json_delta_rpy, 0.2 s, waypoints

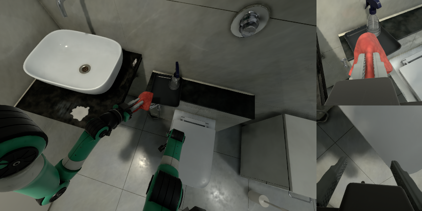R 331 64 668, 0 0 -100, 0 -100 0, 80. L 266 309 894, 78 32 -54, 38 -93 0, 13. Base. Camera 228 49 1465, 18 31 -93, 87 -50 0

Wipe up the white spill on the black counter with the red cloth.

{"right": {"position": {"x": -0.2, "y": -1.1, "z": -0.2}}, "left": {"position": {"x": -0.7, "y": -0.3, "z": -0.3}, "rotation": {"roll": 0.0, "pitch": 0.0, "yaw": 0.3}, "grip": 0.09}, "base": {"forward": -14.9, "left": -25.2, "turn_left": 5.5}}
